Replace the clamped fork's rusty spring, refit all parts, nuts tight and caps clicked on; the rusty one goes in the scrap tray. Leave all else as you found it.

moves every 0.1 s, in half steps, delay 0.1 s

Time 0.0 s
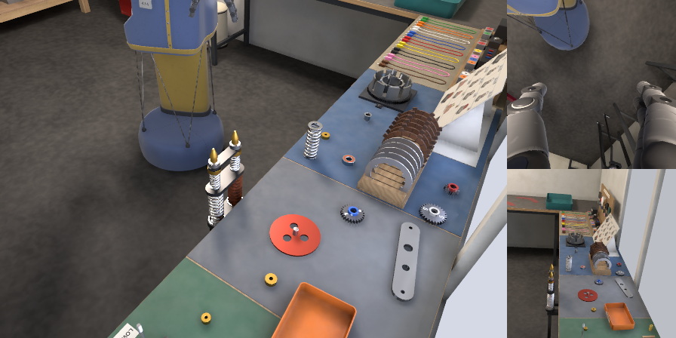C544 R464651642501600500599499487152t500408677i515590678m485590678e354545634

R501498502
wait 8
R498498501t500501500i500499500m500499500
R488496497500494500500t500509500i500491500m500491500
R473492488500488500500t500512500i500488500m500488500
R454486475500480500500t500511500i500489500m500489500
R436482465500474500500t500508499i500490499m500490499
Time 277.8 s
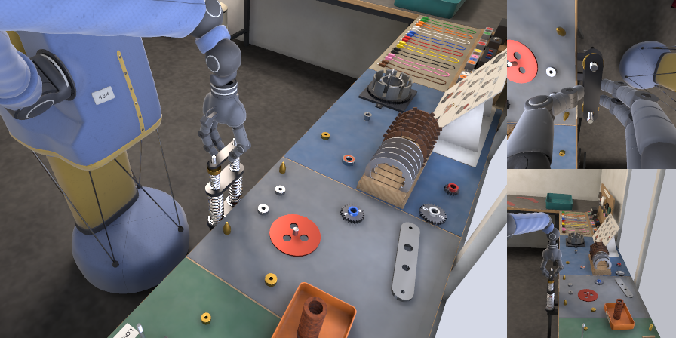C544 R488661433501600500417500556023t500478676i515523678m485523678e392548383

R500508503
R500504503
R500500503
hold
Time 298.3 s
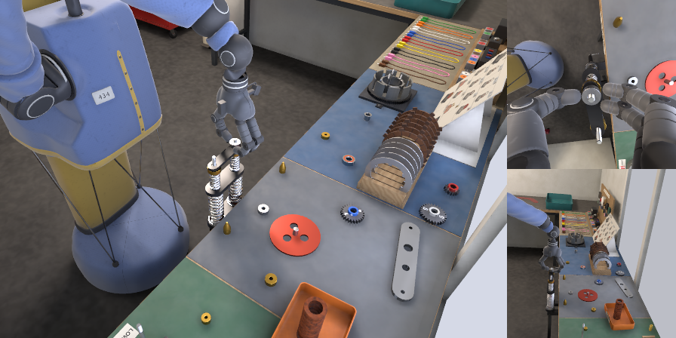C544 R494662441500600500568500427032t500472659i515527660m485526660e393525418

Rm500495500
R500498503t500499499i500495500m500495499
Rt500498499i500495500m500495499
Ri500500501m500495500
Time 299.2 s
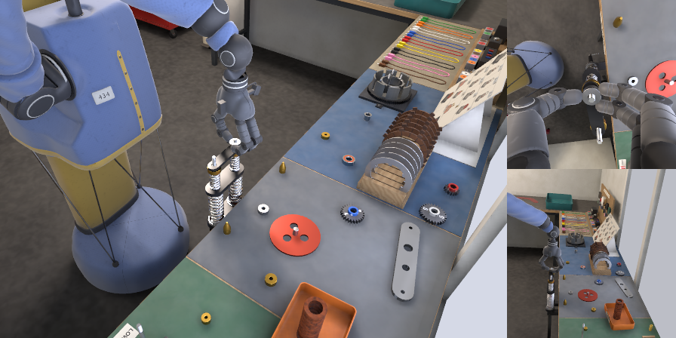C544 R494662442500600500568500427021t500475658i515520660m485518660e393525418

R500498503500534500500i500496498m500497498e506516471
R500496503500560500500t500504498m500496498
R500498503500582500500t500505498
R501496504499594498500t500506498i500495498m500496498
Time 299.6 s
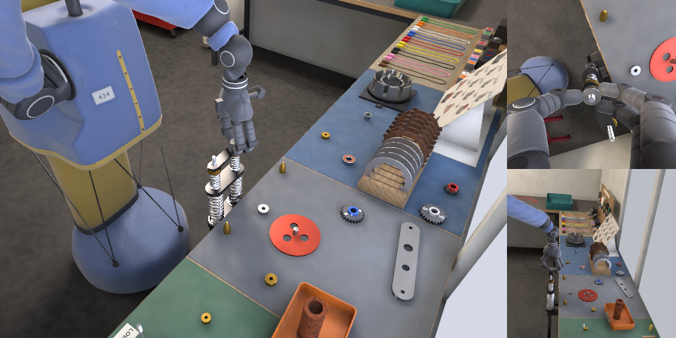C544 R494662442500600500539500408020t500475658i515519660m485517660e394527413

R502496503499598498500e510522470
R502498503500598500500
R502498503500600500500
R501496502500598500500t500507497i500494498m500494497e511524472
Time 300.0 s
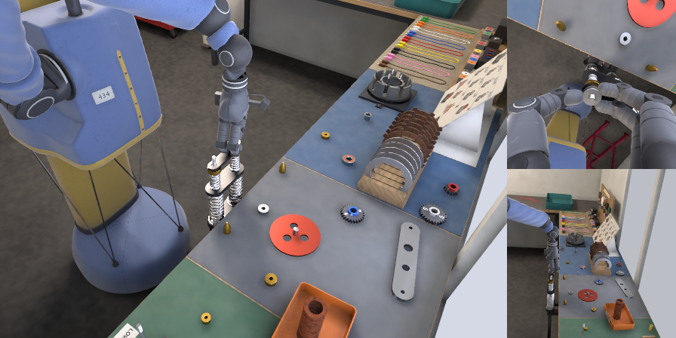C544 R494662442500600500466500406019t500476658i515519660m485517659e395532405

R501498502498596501500
R503498500498596501500
R503496500500594500500e509524476
R503498500500594500500
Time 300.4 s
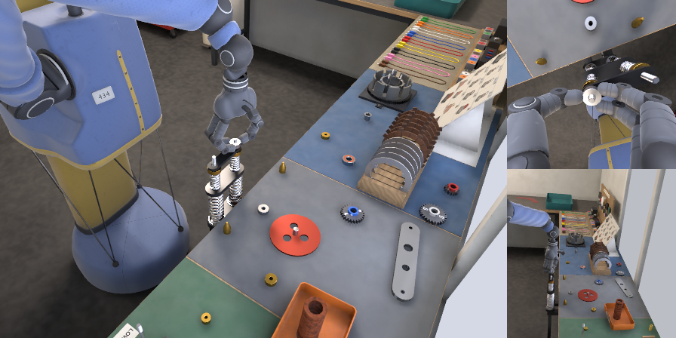C544 R494662442500600500411500454019t500476658i515519660m485517660e397537399

R501498502499594498500
R500498500500596500500e509522476
R500498500500596500500
R500498500500594500500
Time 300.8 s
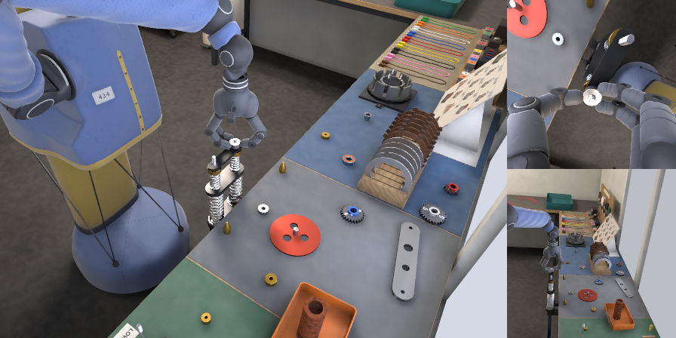C544 R495662442500600500403500525019t500477658i515519660m485517660e399542394

R500498500500594500500e510524480
R500498500500594500500
R500498500500594500500
R500498500500594500500e510522483
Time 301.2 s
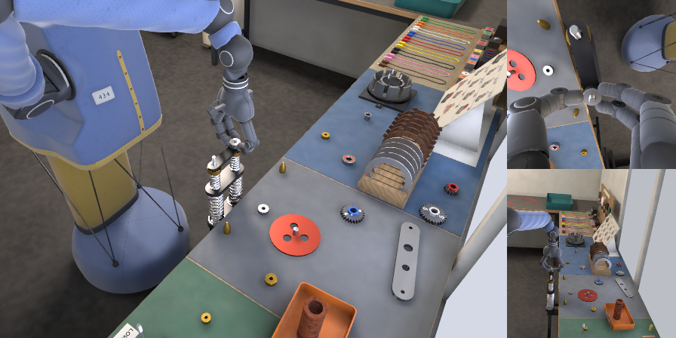C544 R495662442501600500444500583019t500477658i515519660m485517660e400547389

R498498501500596500500
R500498503500594500500e510522483
R500498503500594500500
R500498503500594500500e509520486
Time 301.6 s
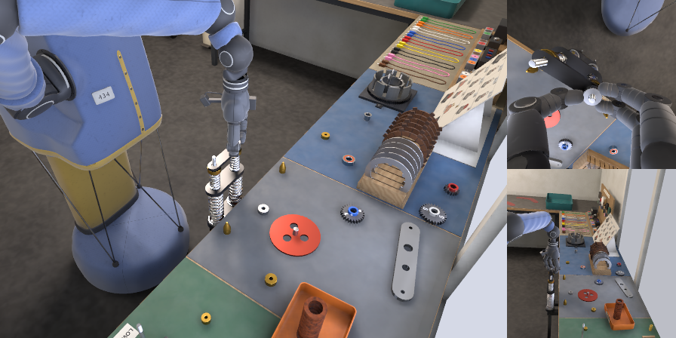C544 R495662441501600500514500599019t500477658i515519660m485517660e402551386

R500498503500594500500
R498498504500594500500
R500498503500594500500e508520487
R500498503498596501500
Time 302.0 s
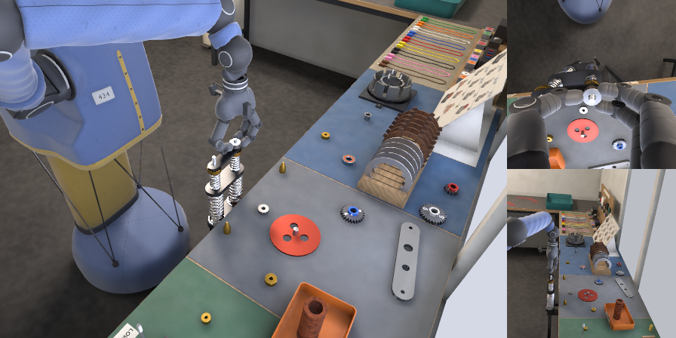C544 R494662441501600500576499565018t500477658i515519660m485517659e404556382

R499498506498596501500e510518490
R501498504500594500500
R501498504499590498500e508518487
R501498504500558500500
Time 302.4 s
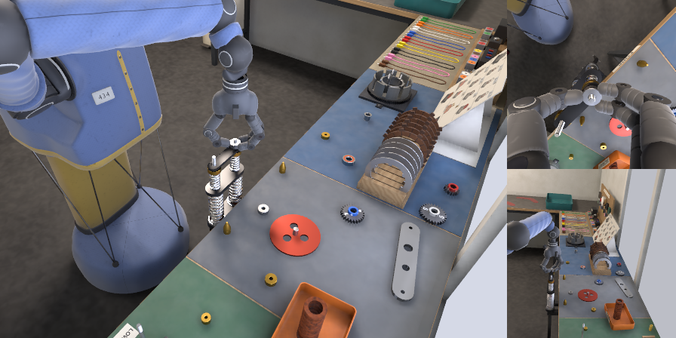C544 R494662441500600500600500498019t500476658i515519660m485516659e405560380

R501498504500522500500
hold
hold
R501498504500494500500t500504499i500497499m500497499e498492507
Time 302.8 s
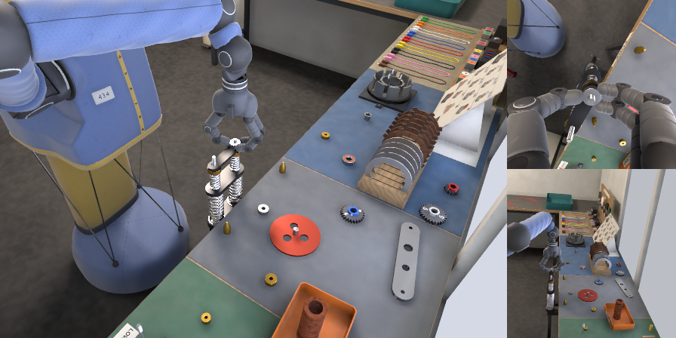C544 R494662441500600500598500480019t500476658i515518660m485516659e406561379

R501498504500488500500t500501500i500499500m500499500e494484512
R501498504498474501500t500499500i500501500m500501500
R501498504500456500500t500497500i500503500m500503500
R500498503500434500500t500496500i500504500m500504500e493488508
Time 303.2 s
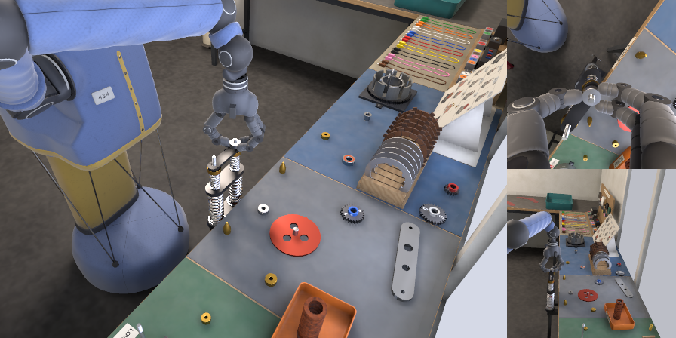C544 R494662442500600500600500494021t500475659i515519660m485517660e405558381

R498498501500414500500t500495500i500506500m500508500
R500496503500406500500t500498500m500508500e494482512
R500496503500404500500t500501500m500505500
R500498503500404500500e494484512
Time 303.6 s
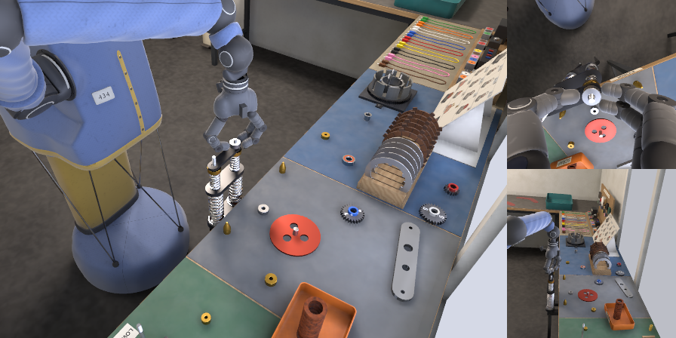C544 R494662441500600500583500556032t500470659i515525660m485525660e403555383

R501498502500404500500
R501496502500406500500e494482515
R500498503500406500500
R500498503500406500500e494482515
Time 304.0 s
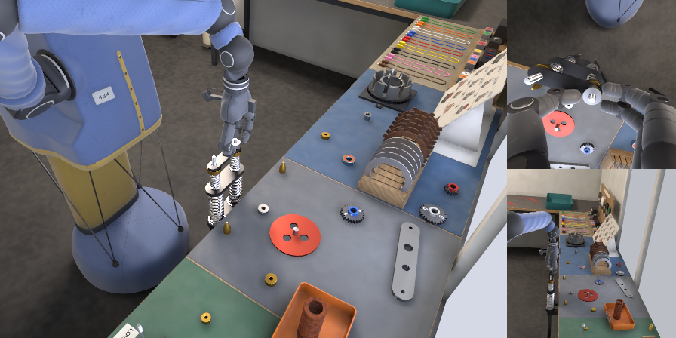C544 R495662441500600500525500597031t500472659i515526660m485526660e402551386

R500498503500406500500
R498498504500406500500e493482518
R500496503500406500500
R500496503499406498500e493480518
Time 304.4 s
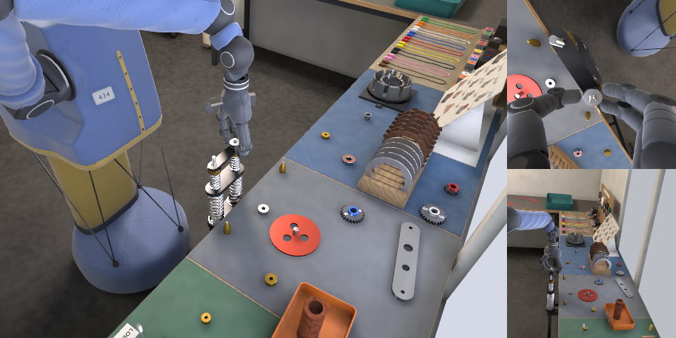C544 R495662441500600500454500589031t500472659i515526660m485526660e400546390

R500498503500406500500
R498498504500406500500e494482519
R501498504500404500500
R498496504500404500500e493480520
